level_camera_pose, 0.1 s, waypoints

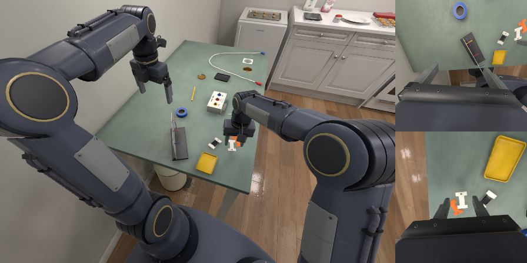R 155 562 395, 0 100 0, -100 0 9, 54. L -149 366 467, 0 100 0, 88 0 -48, 110. Camera 620, 0 78 63, 100 0 0
R539640349500600500400500509054 L463591367500600500588500452110

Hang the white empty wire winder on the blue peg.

R539642349499600500400500509054
